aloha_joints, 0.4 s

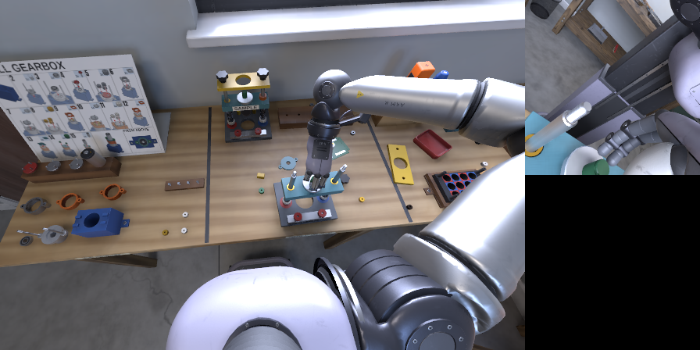R joints 125 56 51 117 136 89 63, 321 -158 167, 0 0 -100, -97 26 0, 23, tips 13 22 104, 20 57 105, 5 57 105, -9 34 54. Torso joints 813. Base. Head -6 63. Camera 114 -8 616, 45 -4 -89, -10 -99 0
[2.174, 0.973, 0.888, 2.045, 2.382, 1.558, 1.093, 0.28, 0.013, 0.022, 0.104, 0.020, 0.057, 0.105, 0.005, 0.057, 0.105, -0.009, 0.034, 0.054, 0.813, 0.000, 0.000, 0.000, -0.100, 1.098]

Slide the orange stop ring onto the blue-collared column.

[2.184, 0.974, 0.893, 2.042, 2.392, 1.570, 1.096, 0.37, 0.013, 0.019, 0.104, 0.020, 0.061, 0.105, 0.005, 0.061, 0.105, -0.009, 0.034, 0.056, 0.813, 0.000, 0.000, 0.000, -0.099, 1.096]
